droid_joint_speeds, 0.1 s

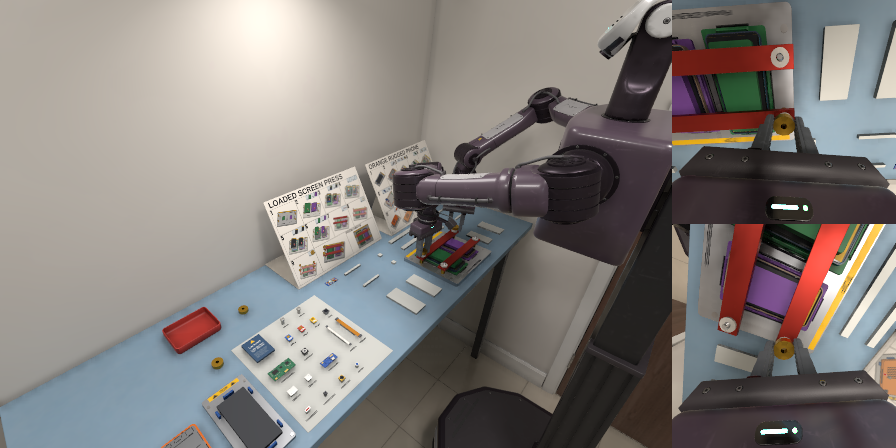R joints 95 41 -126 99 -57 -1 -150, 457 -219 65, -1 0 -100, 90 44 0, 27. L joints 76 11 -99 79 -76 -12 150, 458 0 64, 0 0 -100, 15 99 0, 28. Torso joints 845. Base. Camera -40 921 774, 61 -61 -51, -71 -70 -1

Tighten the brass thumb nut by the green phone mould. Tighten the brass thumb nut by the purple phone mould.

[-0.07, 0.04, 0.12, 0.01, -0.08, -0.08, 0.58, 0.84, 0.06, -0.02, -0.08, 0.00, 0.05, 0.07, -0.57, 0.84, 0.000, 0.000, 0.000, 0.00]
